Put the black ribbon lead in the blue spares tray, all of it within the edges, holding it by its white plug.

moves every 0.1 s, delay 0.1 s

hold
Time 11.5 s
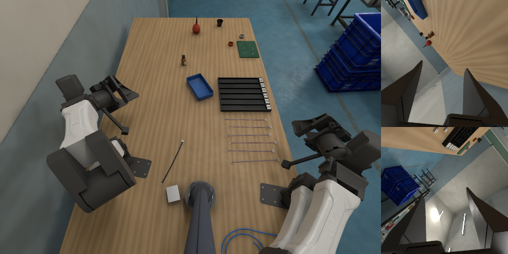C560 R593630322509529595419447524075 L438632356543539582423563511075

L501501498499500500500
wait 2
L504505501488499499500
L509510503477498499500
L520514499463501500500
L529514492454503504500
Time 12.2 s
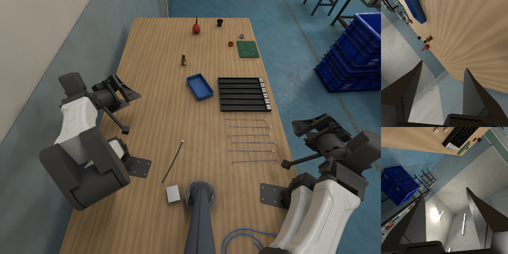C560 R593630322509529595419447524075 L442634357546549574424565505075

L534514481449505512500
L537514469450507521494
L537512461458507530500
L537510456470506536480
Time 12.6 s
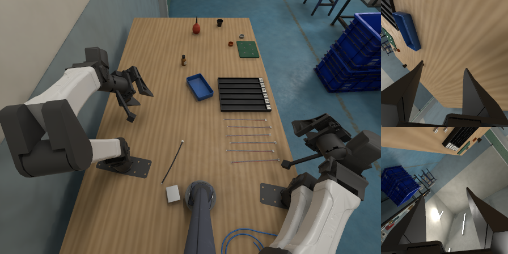C560 R593630322509529595419447524075 L457636354547578541416554493069

L538508452484505537500
L538508450496504534484
L536514448504506531500
L534520447509509527487
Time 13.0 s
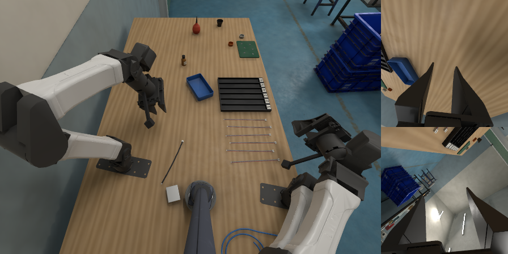C560 R593630322509529595419447524075 L474638338527593525404526506037

L535527456514512521500
L534536465514514515500
L522542475510512513500
L512539485507509511500
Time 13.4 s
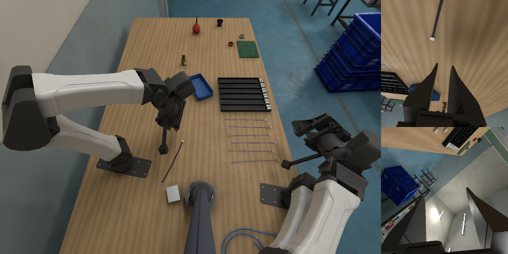C560 R593630322509529595419447524075 L485646322515594529404507528024

L506526494505505507500
hold
hold
hold
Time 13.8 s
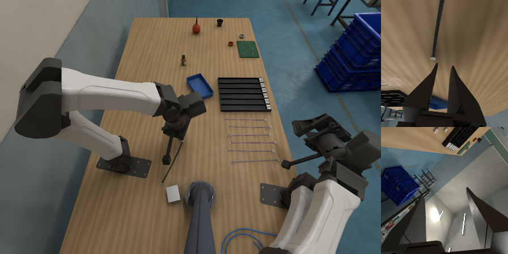C560 R593630322510529595419447524075 L486652320512594531406500533024

L504503499502498500500
L509504496502497499500
L517506493502497498500
L523509493502498497500
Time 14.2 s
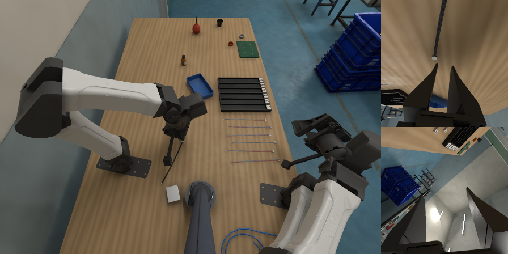C560 R593630322509529595419447524075 L488653319511594532406500533024

L522510498502499497500
L518510503
L513509508502499497500
L509508510501499498500
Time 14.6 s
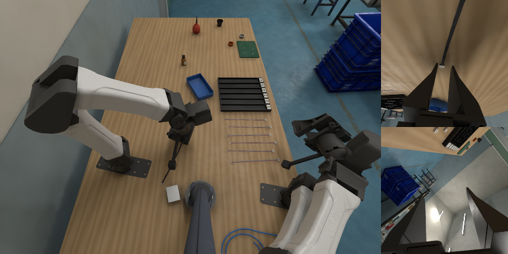C560 R593630322509529595419447524075 L491656318512594532406500533024

L507510510
L504511510
L501511507500500501500
L499511504500500502500
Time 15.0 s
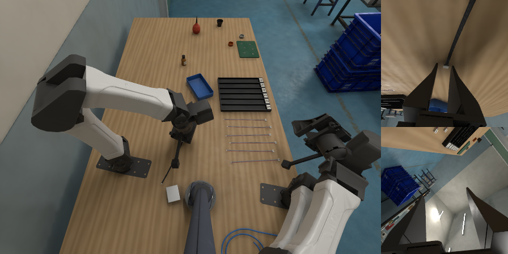C560 R593630322509529595419447524075 L492658320512594532405501532024

hold
L498510503
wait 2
L498510503500500502495
hold
L497510503500500503495
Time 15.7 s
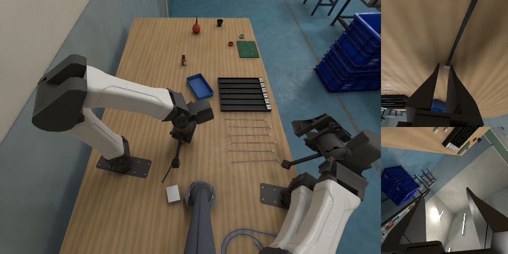C560 R593630322509529595419447524075 L493658320513594532405502532019

hold
L495510503501499503496
hold
L494510503501499504497
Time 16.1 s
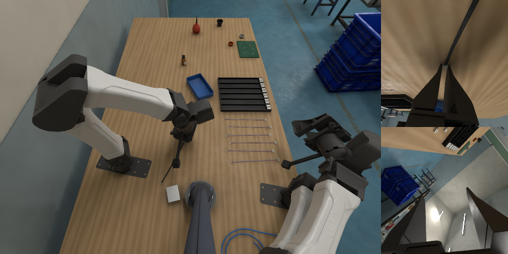C560 R593630322509529595419447524075 L494658320513594532405503533010

hold
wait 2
L486497501500499506500
L479485500500499508500
L474470500499498509500
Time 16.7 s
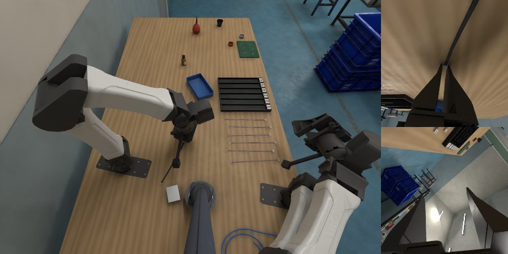C560 R593630322509529595419447524075 L494658320514594531405503533009

L473455502500498508500
L481440508501497503500
L486433513501497500500
L490431520501497497500
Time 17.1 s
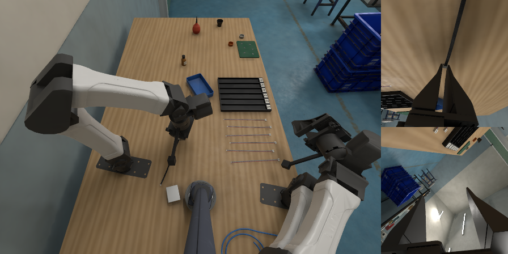C560 R593630322509529595419447524075 L489647321509595531405499530009

L494432527501496495500
L501435538501496492500
L508438549501494490500
L511442562502493489500
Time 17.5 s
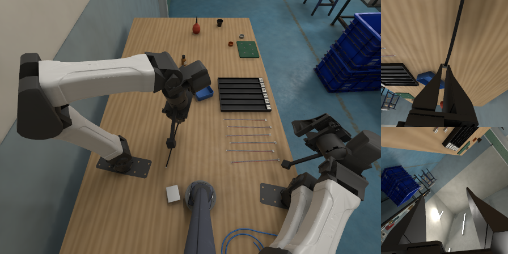C560 R593630322509529595419447524075 L490627331515592535403507523009

L514449572501491489500
L514457581502490488500
L515463587503489487500
L515470588504489487500
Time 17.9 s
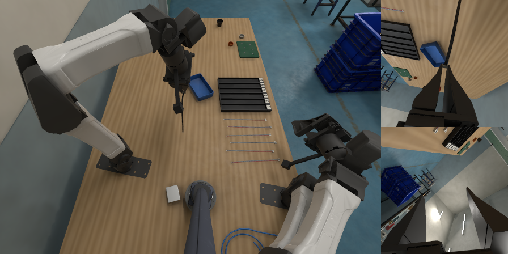C560 R593630322509529595419447524075 L494610354522588542402519510009

L517478586504489488500
L518486583504489488500
L518493580503489489500
L516498576502489489500
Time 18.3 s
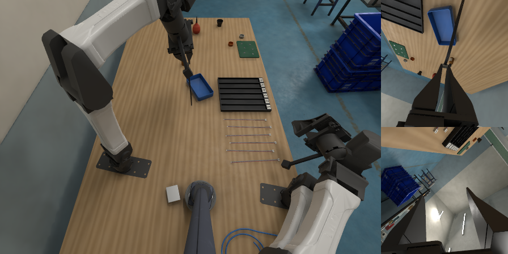C560 R593630322509529595419447524075 L497603380525583549404529498009

L515500572501489490500
L513503565501489491500
L510507555500491493500
L506510542498492495500
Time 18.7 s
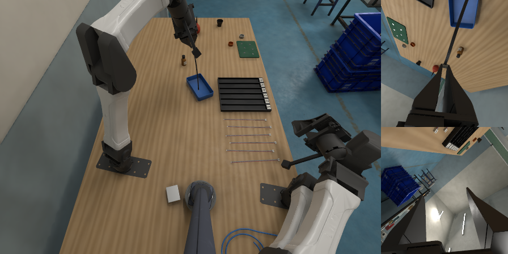C560 R593630322509529595419447524075 L501603402526579556408538490009

L504511532497494497500
L502510520
hold
hold
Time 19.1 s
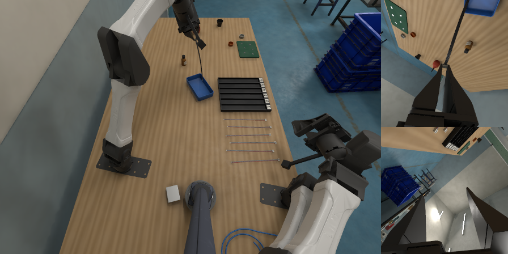C560 R593630322509529595419447524075 L502604413526577558410541485009

hold
L500503499498499499500
L500504500
hold
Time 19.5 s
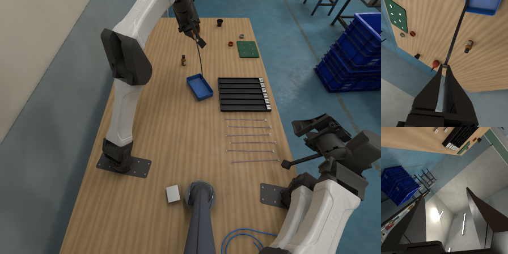C560 R593630322509529595419447524075 L502604413526578557410541485009

hold
hold
hold
hold
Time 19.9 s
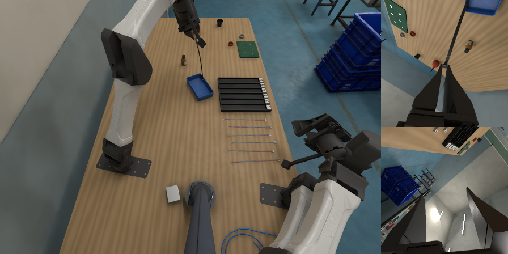C560 R593630322509529595419447524075 L502604413526578557410541485009

hold
hold
L504506507503499497500
L507510513506499495500
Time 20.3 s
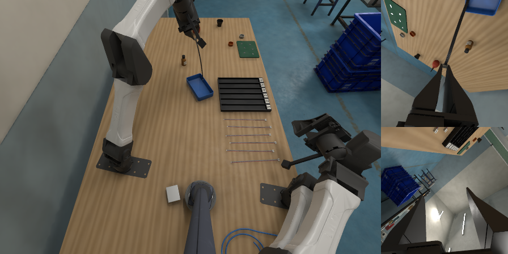C560 R593630322509529595419447524075 L502604413526578557410541485009

L507517512
L508515510506499495500
L514513509506499496500
L519516508504500497500
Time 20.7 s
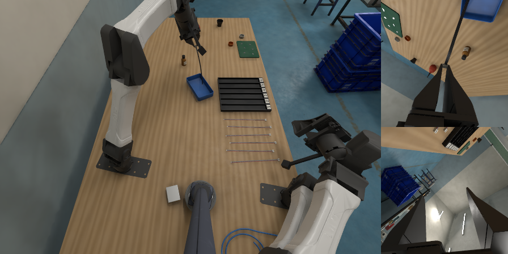C560 R593630322509529595419447524075 L503616414525580555410539484009

L519521502501502498500
L517528495497504499500
L514539487492507501500
L511546481488509503500
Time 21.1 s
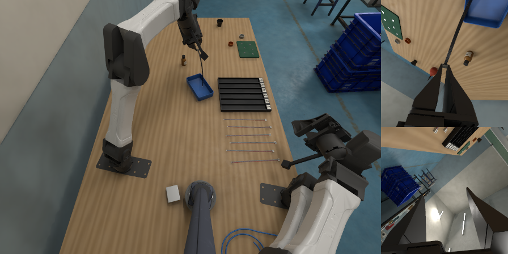C560 R593630322509529595419447524075 L507620414527579555410541486009

L508547481487510503500
L505549482487510503500
L502550486
L501550492492507502500
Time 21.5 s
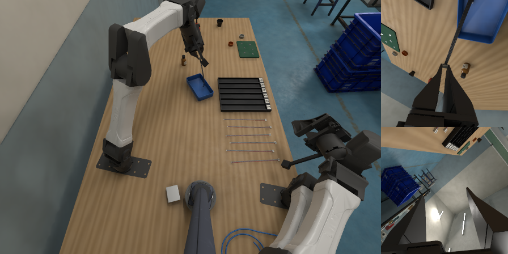C560 R593630322509529595419447524075 L508630410528584546408538488009

L501548496
L502547497
L502546496498504500500
L502544495498503500500
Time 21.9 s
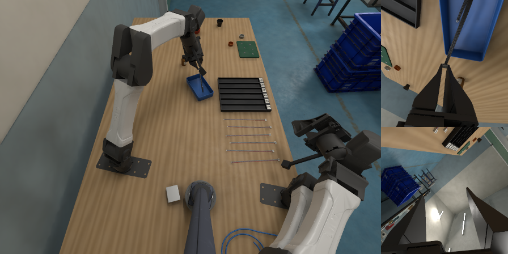C560 R593630322509529595419447524075 L508642407528587540407535489009

L503536496499503500500
L503533496499503500500
L501533493498502501500
L500532490496502501500
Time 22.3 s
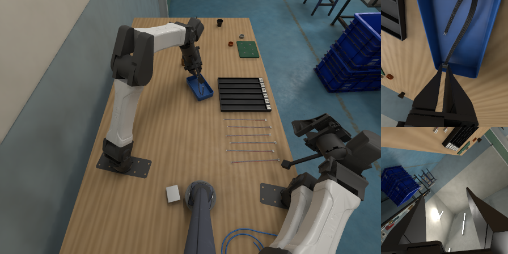C560 R593630322509529595419447524075 L507650405528588538407534489009

L500527491
L501521493497502501500
hold
hold
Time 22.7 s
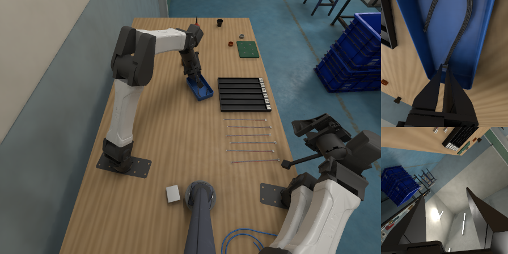C560 R593630322509529595419447524075 L506655403527589536406533489009

L503512497498502500509
hold
hold
hold
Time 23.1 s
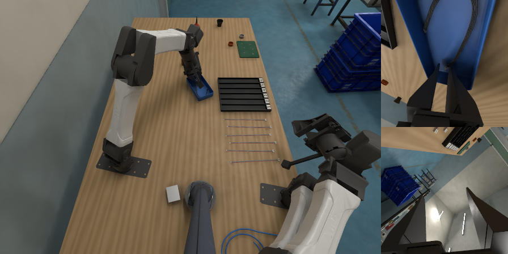C560 R593630322509529595419447524075 L507655404527589536406533489018

hold
hold
hold
L498498491496502502500
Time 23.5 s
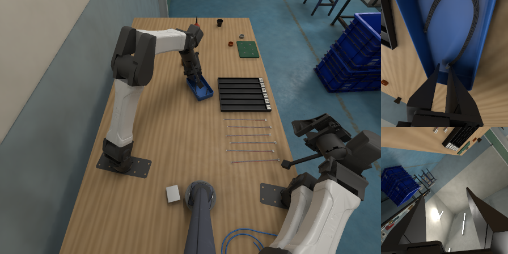C560 R593630322509529595419447524075 L507655403527589536406533489018

L494483485494502503500
L490466481493502504500
L490448479493502503500
L495431478496501500500
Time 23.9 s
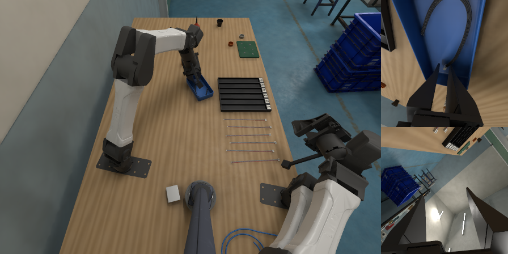C560 R593630322509529595419447524075 L505653401525592532405530487018

L501421473499501497540
L506424462500500494540
L512436451500500493540
L515454442498500494525
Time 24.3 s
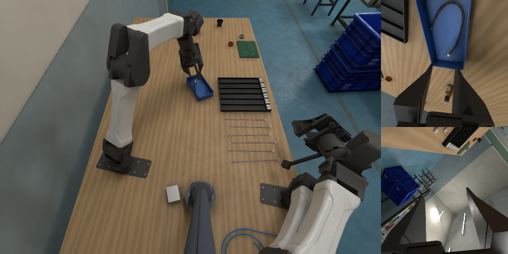C560 R593630322509529595419447524075 L505635396526591532406531488059

L514474438
L511491443495501499500
L507499453495501500500
L503500469
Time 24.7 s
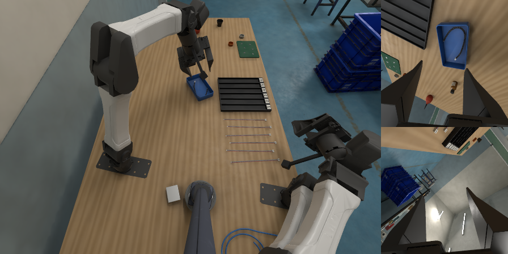C560 R593630322509529595419447524075 L510626379531590530407535490075

L501497483
hold
hold
hold
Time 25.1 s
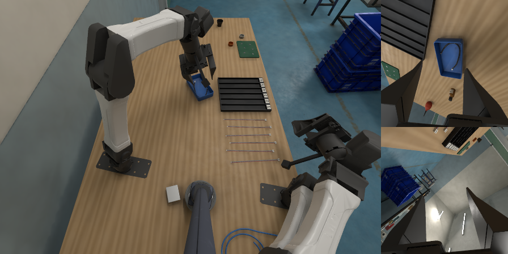C560 R593630322509529595419447524075 L511627374531591527407534490075

hold
hold
hold
hold
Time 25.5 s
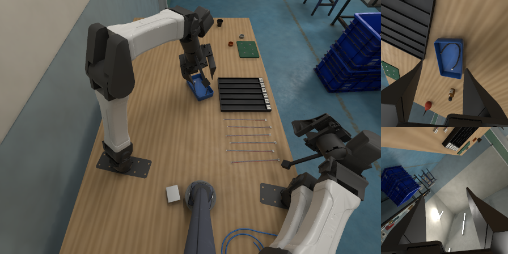C560 R593630322509529595419447524075 L511627374531591527407534490075

hold
hold
hold
hold
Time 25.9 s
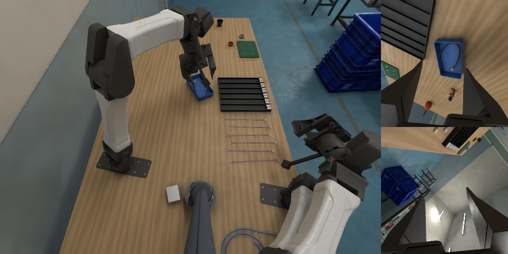C560 R593630322509529595419447524075 L511627374531591527407534490075

done
